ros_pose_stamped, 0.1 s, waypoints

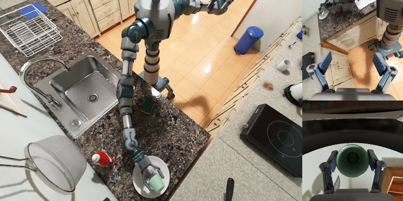R 695 -679 72, 99 -12 -11, 12 99 -2, 69. L 289 209 370, 4 -78 -63, -87 29 -41, 96. Base. Camera 605 -662 845, -28 33 -90, 70 71 4
right_pose: {position: {x: 0.6954, y: -0.6787, z: 0.0717}, orientation: {x: 0.038, y: 0.744, z: -0.045, w: 0.666}}
right_gripper: {position: 0.0694}
left_pose: {position: {x: 0.2895, y: 0.2095, z: 0.3698}, orientation: {x: 0.459, y: -0.777, z: 0.381, w: 0.202}}
left_gripper: {position: 0.0960}
base: {forward: 0.0000, left: 0.0000, turn_left: 0.000}

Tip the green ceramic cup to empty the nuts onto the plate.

right_pose: {position: {x: 0.6951, y: -0.6789, z: 0.0750}, orientation: {x: 0.021, y: 0.750, z: -0.064, w: 0.658}}
right_gripper: {position: 0.0601}
left_pose: {position: {x: 0.2893, y: 0.2104, z: 0.3695}, orientation: {x: 0.459, y: -0.777, z: 0.382, w: 0.201}}
